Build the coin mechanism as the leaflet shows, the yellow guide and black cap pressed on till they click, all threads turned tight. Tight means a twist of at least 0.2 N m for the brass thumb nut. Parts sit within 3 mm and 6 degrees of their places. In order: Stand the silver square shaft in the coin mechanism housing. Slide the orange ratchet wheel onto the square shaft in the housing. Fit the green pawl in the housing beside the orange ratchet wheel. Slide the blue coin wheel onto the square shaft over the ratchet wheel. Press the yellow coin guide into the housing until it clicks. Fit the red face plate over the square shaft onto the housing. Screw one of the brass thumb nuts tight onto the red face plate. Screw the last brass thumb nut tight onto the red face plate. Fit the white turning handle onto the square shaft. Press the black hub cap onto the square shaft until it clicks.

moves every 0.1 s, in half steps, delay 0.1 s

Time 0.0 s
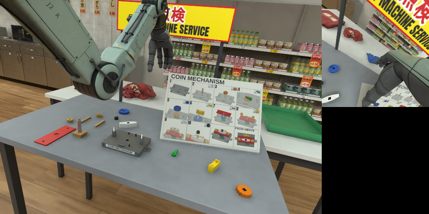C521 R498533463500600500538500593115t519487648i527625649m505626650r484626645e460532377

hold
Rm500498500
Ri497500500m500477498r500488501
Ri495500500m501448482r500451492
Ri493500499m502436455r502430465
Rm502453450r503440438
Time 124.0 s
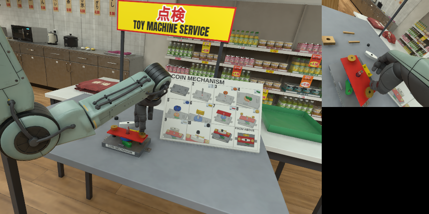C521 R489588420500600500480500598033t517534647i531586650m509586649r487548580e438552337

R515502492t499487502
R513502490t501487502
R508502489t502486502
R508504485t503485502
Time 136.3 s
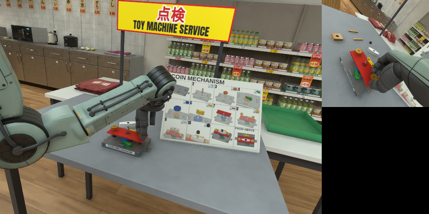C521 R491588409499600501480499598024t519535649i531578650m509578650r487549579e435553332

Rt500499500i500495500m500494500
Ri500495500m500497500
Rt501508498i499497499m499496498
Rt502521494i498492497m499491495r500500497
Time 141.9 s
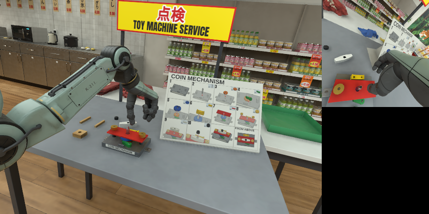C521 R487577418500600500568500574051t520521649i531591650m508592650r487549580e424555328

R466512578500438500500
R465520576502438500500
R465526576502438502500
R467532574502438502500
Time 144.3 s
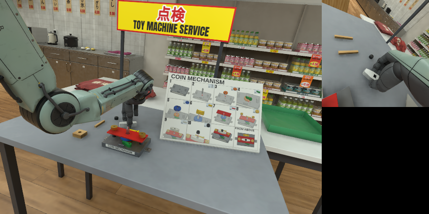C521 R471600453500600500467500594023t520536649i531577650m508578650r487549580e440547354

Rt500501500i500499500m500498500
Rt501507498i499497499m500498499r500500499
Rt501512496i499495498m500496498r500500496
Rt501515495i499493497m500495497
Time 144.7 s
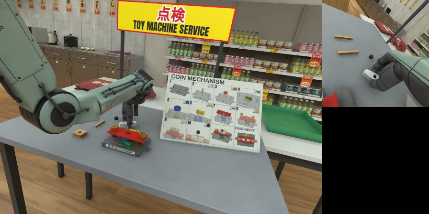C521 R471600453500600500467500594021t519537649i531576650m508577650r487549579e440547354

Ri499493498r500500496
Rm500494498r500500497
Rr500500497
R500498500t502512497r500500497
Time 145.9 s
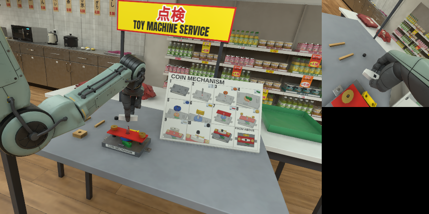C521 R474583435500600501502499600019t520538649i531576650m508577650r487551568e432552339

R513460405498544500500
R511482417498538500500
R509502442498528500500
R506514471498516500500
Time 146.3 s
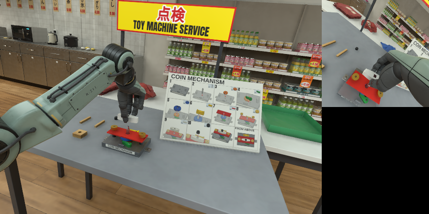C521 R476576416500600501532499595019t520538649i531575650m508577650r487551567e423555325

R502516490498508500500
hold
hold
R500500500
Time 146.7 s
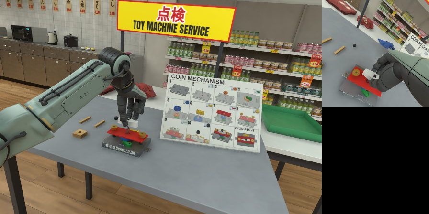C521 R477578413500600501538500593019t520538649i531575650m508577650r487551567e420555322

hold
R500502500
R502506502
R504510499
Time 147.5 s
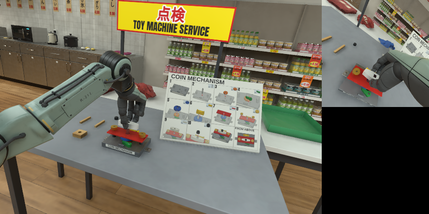C521 R477581413500600501537500593019t520538649i531575650m508577650r487551567e420555321

R500510500
R500510500
R500510500
R500510500
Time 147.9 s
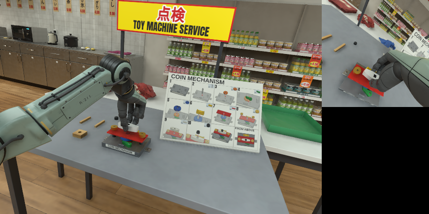C521 R477583413499600500537500593019t520538649i531575650m508577650r487551567e419555321

R500510500
R500510500
R500510500
R500510500
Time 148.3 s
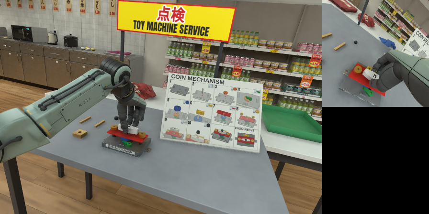C521 R477586413500600501537500593019t520538649i531576650m508577650r487551567e419555320

R498510500
R498510500
R500510500
hold
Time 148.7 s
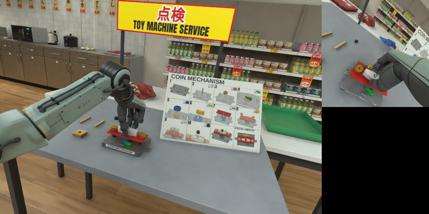C521 R477588413500600500537500593019t520538649i531575650m508577650r487551567e418555320

R500506500
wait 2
R500504500t501506499i500496499m500497499
Rt500499500i500499500m500499500
Ri500501500m500501500
R500502498t500499500
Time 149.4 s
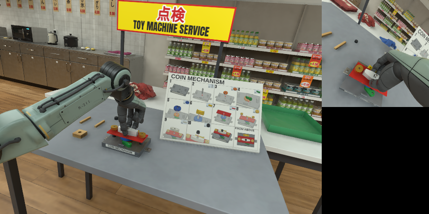C521 R477588414500600501537500593021t520536649i531576650m508577650r487551567e418555320

Rt500499500i500501500m500501500
Ri500501500m500501500
Rt500494500i500506500m500505500r500500501
Rt500489500i499510500m500510500r500498506
Rt500488500i499509499m500507500
Rt500494500i500503499m500499500r500499506
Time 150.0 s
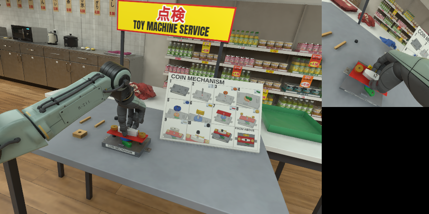C521 R477588413500600501537500593031t520532649i531582650m508583650r487550569e418555320

R500494500i500501500m500499500r500499507
R500480500t500499500i500502500m500503500
R497458509m500504500
R493438517i500501500r500500502
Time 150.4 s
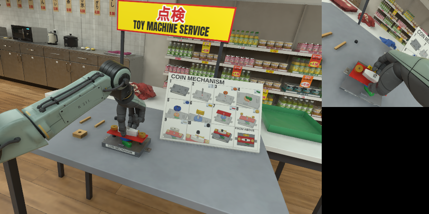C521 R477586413500600501537500593041t520526649i530587650m508585650r487548578e418555320

R481444546
R468468580
R457496602498498500500
R454514606
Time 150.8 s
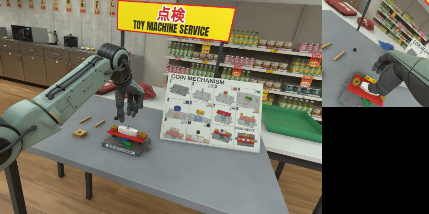C521 R473576423500600500538500593044t519524649i530588650m508588650r487548580e424555328

R456526604
R455534602502500500500
R457540600
R458546596
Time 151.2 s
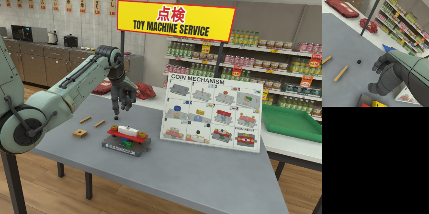C521 R463581446500600499537501593044t519524649i530588650m508588650r487548580e427552342

R463546585502500500500
R470542569
R479532548
R490522526
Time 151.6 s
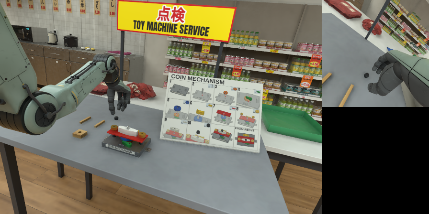C521 R455590465500600499537501593044t519524649i530588650m508588650r487548580e427549354

R498512510
hold
R500502500
hold
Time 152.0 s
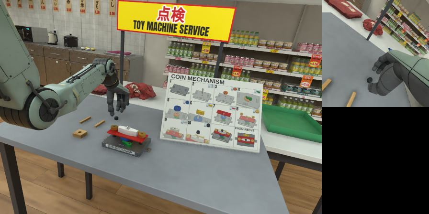C521 R453593469500600500537500593044t519524649i530588650m508588650r487548580e427548356

Rt500501500m500499500
R502510498t500504500i500497500m500496500
R502526498t500505500i500496500m500495500
R502532498t500505500i500496500m500495500
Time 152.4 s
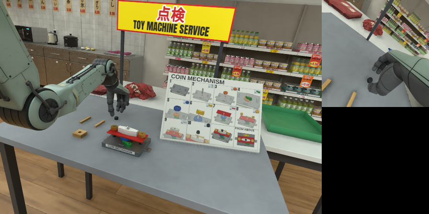C521 R454594469500600500537500593042t519526649i530587650m508586650r487548580e427548356

R502530500t500504500i500496500m500495500
R500520500t500504500i500496500m500495500
R500508500t500504500i500496500m500495500
Rt500504500i500496500m500495500
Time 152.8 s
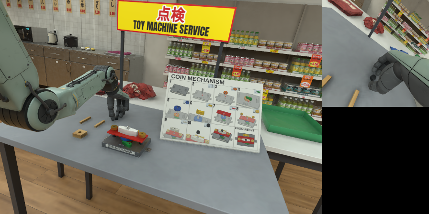C521 R454600468500600500537500593031t520531649i530582650m508580650r487548580e427549355

Rt500504500i500496500m500495500
Rt500504500i500495500m500495500
Rt500504500i500495500m500495500
Rt500504500i500495500m500495500
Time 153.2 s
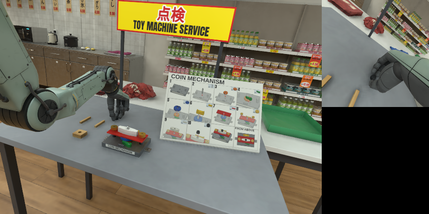C521 R454600468500600500537500593020t520536649i530576650m508573650r487548580e427549355

Rt500504500i500495500m500494500
Rt499500500i500495500m500499500
Ri500495500m500500499
Rt500503499i500499500m500497499
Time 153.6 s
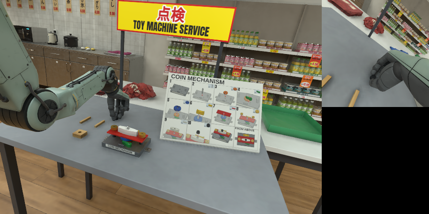C521 R454600468500600500537500593013t520538649i530571650m508569651r487548580e427549355

Rt501508498i500499499m500495498r500500499
Rt501511497m500494498r500500496
Rt501510498i500498499
Ri499497499m499495498r500500496
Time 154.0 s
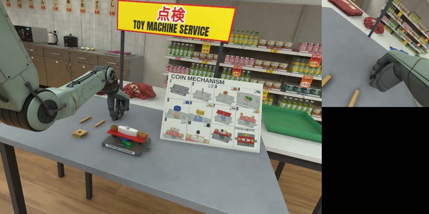C521 R454600468500600500537500593012t520539649i531570650m509569650r487548578e427549355

Ri499496499r500500497
Rr500500497
R500492498r500500497
R501480496r500501497
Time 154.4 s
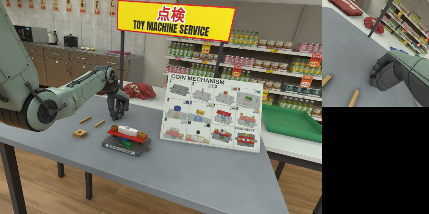C521 R454600468500600500537500593011t520539649i531570650m508569650r487548574e427549355

R512462474t500509497m500495498r500501497
R525442441500498500500r500501497
R535436416500496500500t500510497i499496498r500501497
R541442400t500511497i499495498m500494498
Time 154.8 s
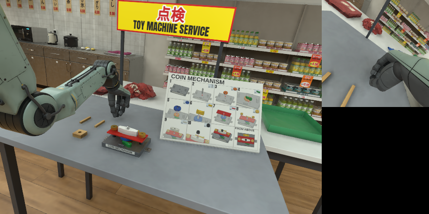C521 R456592462500600500536500593011t520539649i531570650m508569650r487549570e427550350

R544454394498496500500r500502499
R546462394r499502499
R546468392498498500500
R545472390498498500500
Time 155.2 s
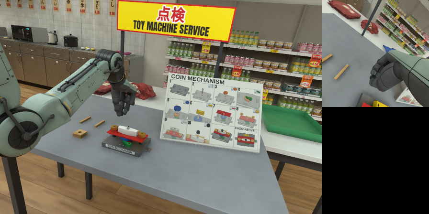C521 R466581440500600501534499594011t520540649i531570650m508568651r487552568e426554336

R543482398498496500500
R537492413
R527504439
R515512467
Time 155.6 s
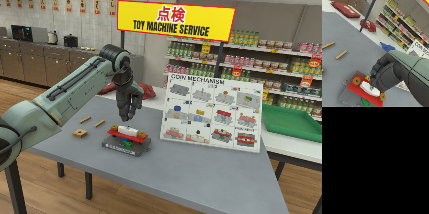C521 R475577418500600501532499595011t520539649i531570650m508568651r486552567e422555325

R506512487
hold
hold
R500500500498498500500
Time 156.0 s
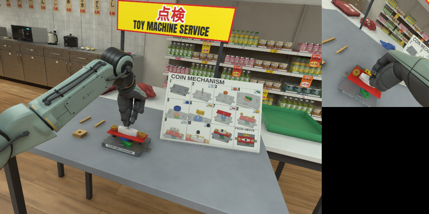C521 R477578414500600501532499595011t520540649i531570650m508568651r486552567e421555323

R500502500
R502506500
R502510498
R500510498
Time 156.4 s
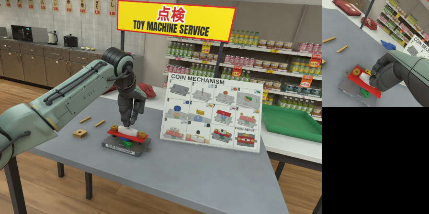C521 R477579414500600500531500595011t520540649i531570650m508568651r486552567e421555323

R500510500
R500510500
R500510500
R500510500
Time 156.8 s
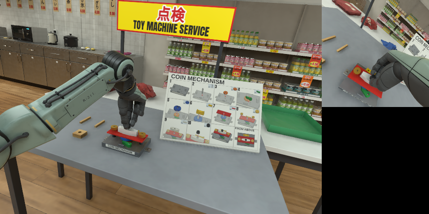C521 R477581414500600500531500595011t520540649i531570650m508568651r486552567e421555322

R500508500
hold
hold
Rt500507498i499497499m500496498
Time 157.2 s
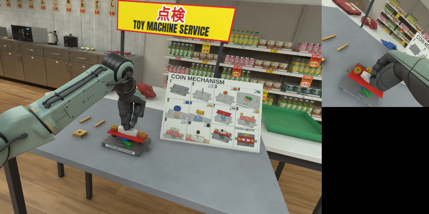C521 R477582414500600500531500595011t520539649i531570650m508568651r486552567e420555322

R500502500t500502500i500499500m500499500
Rt500499500i500501500m500501500
hold
R500500500i500501500m500501500
Rt500499500i500501500m500501500
R500492500t500497500i500504500m500504500
R500484498t500495500i500507500m500508500r500498504
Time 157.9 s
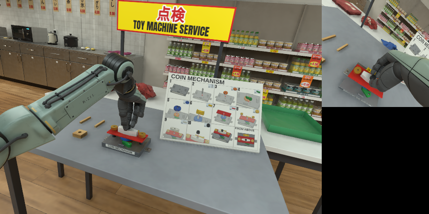C521 R477582414500600500531500595015t520537649i531572650m508570651r486552567e420555322

R500480498i500505500m500508499r500499506
R501480496t500499500m500504499r500499506
R501484494t499502500r501499506
R501488494r501499505
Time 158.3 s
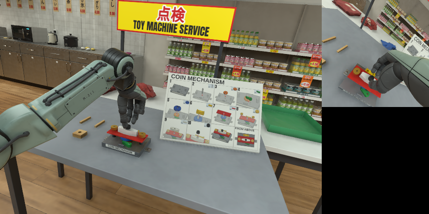C521 R477579413500600500531500595026t520533649i531577650m509578650r486551573e421555323

R501494496r501498505
Rr500499503
Rr500499502
hold
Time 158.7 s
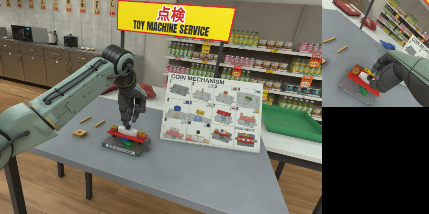C521 R477577412500600500531500595024t519535649i531577650m509578650r487548579e421555323

Rt501500500i500501500
Rt518508500i501513502m500506502r500500502
Rt547527490i503546498m500526506r500499519
Rt559549472i504573482m499563500r496530556
Rt542564454i502574467m498590477r492591555
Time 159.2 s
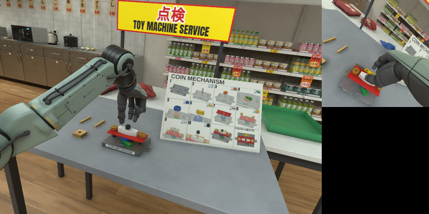C521 R477577412500600500531500595032t553550646i533608651m509595655r487546592e421555323

Rt504566448i500543475m497569474r492617520
Rt488543465i499518486r495595479
Rt490516487i500507493m499511490r499533483
Rt497499502i496492508m499498501r500506494
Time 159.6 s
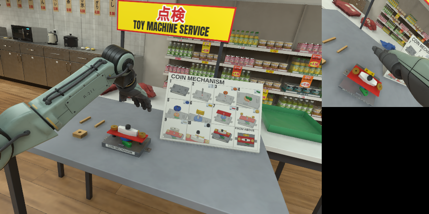C521 R477577412500600500531500595031t574622590i534667622m506676631r478666624e421555323

Rt498482513i489457528m499455520r501470518
Rt486467516i489417533m500397506r504420515
Rt471452510i495405517m502388463r508390475
Rt461451495i499437502m503427441r507416444
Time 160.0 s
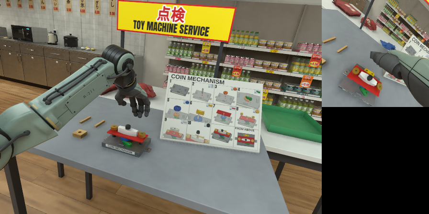C521 R477577412500600500531500595000t564599606i522608653m505599646r480608643e421555323

Rt472466490r505464444
Rt485482493i500493498
Rt494495496i500496499m500499495r500500491
Rt496496498i501495499m500500498
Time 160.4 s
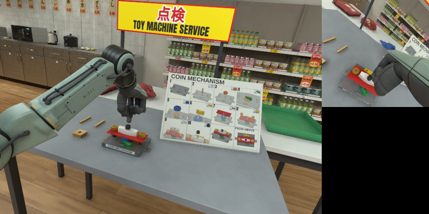C521 R477577412500600500531500595000t530557598i523563650m508553591r487548582e421555323

R500504502i501495499
R500510502r500500499
R500512502i500498499
R500510500
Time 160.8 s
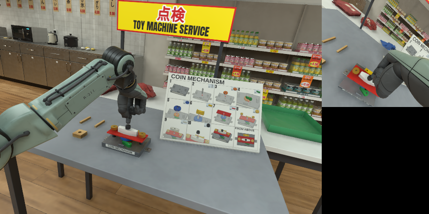C521 R477578412500600500531500595000t527553596i524558649m508553590r486548580e421555323

R500510500
R500510498i500498500
R498514498
R500516498
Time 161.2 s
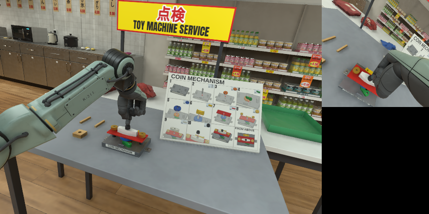C521 R477579413500600500531500595000t527553596i524554647m508553590r486548580e421555322

R500520498500500500500i500502501
R497524496
R497526494i499505502
R497528494i498508503
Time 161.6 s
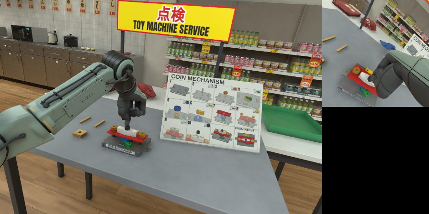C521 R477580413500600502531498595000t527553596i525551646m508553590r486548580e420555322

Ri498509503
Ri498510504
Ri498512504
Ri498511503
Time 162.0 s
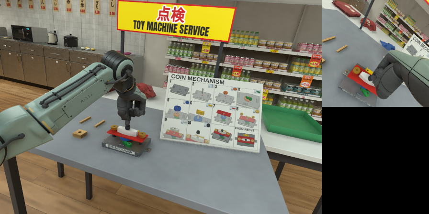C521 R477580413500600502531498595000t527552597i524552647m508553590r486548580e420555322

R500528498i497515504
R500518498
R499504496i497517505
R499484496i497513504
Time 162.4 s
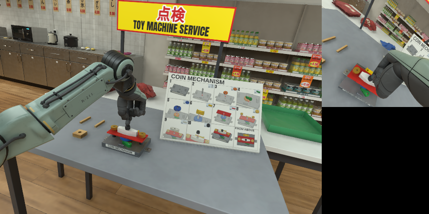C521 R477580412500600501531499595000t527553596i523558648m508553590r486548580e420555322

R502462498i498507502
R505444495i500496500
R509440491i501492499
R512446486i501492498
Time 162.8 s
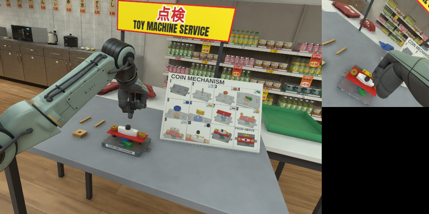C521 R478571411500600501531499595000t527553596i522565651m508553590r486548580e422555324

R516454483i501494498
R518468483
R514482486i500501500
R507492491
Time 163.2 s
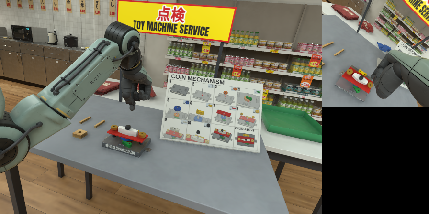C521 R481562408500600501531499595000t527553596i523557649m508553590r486548580e426555328

hold
hold
hold
Rt500501502i499505502
Rt500501514i498520504m499500511
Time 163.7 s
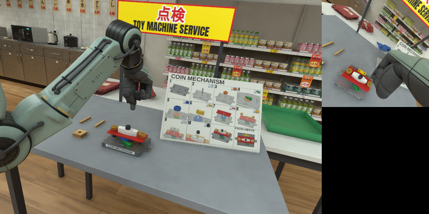C521 R482561407500600500531500595000t527553596i523557649m508553590r486548580e427555328

Rt497484542i500541506m499510535
R500500500t494451550i504555501m499542554
Rt494439535i505549497m501570546
Rt496455511i506530495m501560523
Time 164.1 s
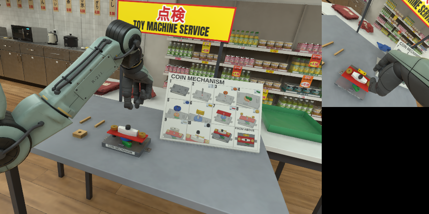C521 R482561407500600500531500595069t521512650i526608653m507590646r486548580e427555328

Rt498477498i505517496m501531503
Rt499490498m501511500
hold
hold
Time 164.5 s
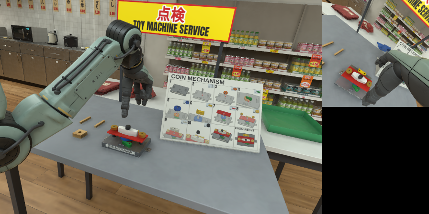C521 R482561407500600500531500595115t520489648i530624650m508624650r486548580e427555328

Rm500501500
hold
hold
hold
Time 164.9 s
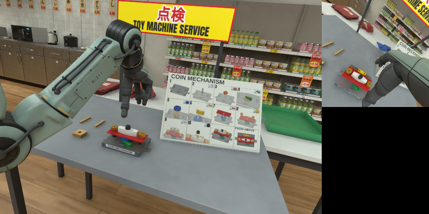C521 R482561407500600500531500595115t519487647i530625649m508626650r486548580e427555328

hold
hold
hold
hold
